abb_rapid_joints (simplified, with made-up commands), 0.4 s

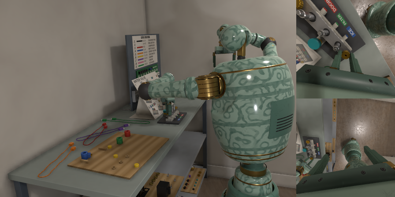R joints 139 50 -95 107 -108 135 -135, 408 -237 332, 0 0 -100, -57 -82 0, 110. L joints 92 33 -85 96 120 -111 -7, 513 141 66, 0 -1 -100, -96 27 0, 25. Torso joints 285. Base. Camera -746 1047 537, 83 -50 -23, -53 -85 -6
T_ROB_R: MoveAbsJ [139.0,50.0,-94.6,107.0,-108.0,135.2,-135.0], v10, fine, tool0;
T_ROB_R: g_MoveTo 110.0;
T_ROB_L: MoveAbsJ [91.9,32.9,-84.8,96.2,120.1,-111.2,-6.6], v10, fine, tool0;
T_ROB_L: g_MoveTo 24.9;
Set_torso [284.7];
Set_base [0.0,0.0,0.0];

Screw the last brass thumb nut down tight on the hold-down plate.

T_ROB_L: MoveAbsJ [96.8,33.0,-91.5,96.2,120.3,-104.8,31.1], v80, fine, tool0;
T_ROB_L: g_MoveTo 39.9;
Set_base [-0.1,0.1,0.0];
